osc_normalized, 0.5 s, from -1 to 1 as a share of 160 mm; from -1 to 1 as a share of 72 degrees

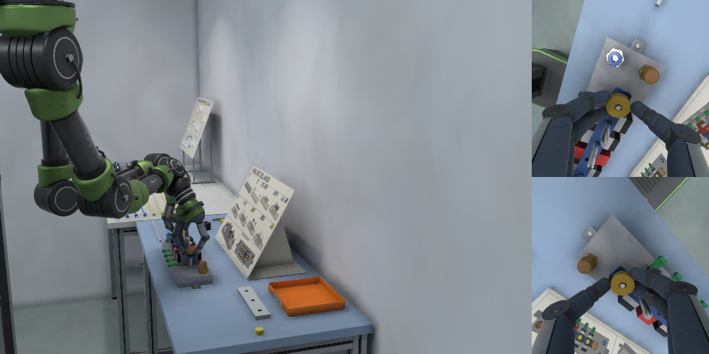R 430 185 891, -1 0 -100, -76 65 1, 24, tips 0 -20 145, 12 20 146, -12 22 146. L 431 408 891, 0 0 -100, 94 34 0, 26, tips 0 22 145, 12 -21 147, -12 -21 146. Base. Camera 168 -1431 1453, 29 94 -21, 96 -29 0

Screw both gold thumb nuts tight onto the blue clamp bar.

[0.005, 0.018, 0.004, 0.005, 0.000, 0.728, 0.50, 0.000, -0.022, 0.001, 0.000, 0.022, 0.001, 0.000, 0.011, 0.001, -0.002, -0.011, 0.000, -0.001, 0.008, -0.556, 0.92, 0.000, -0.064, -0.029, 0.000, 0.042, -0.021, 0.000, 0.045, -0.017, 0.000, 0.000, 0.000]
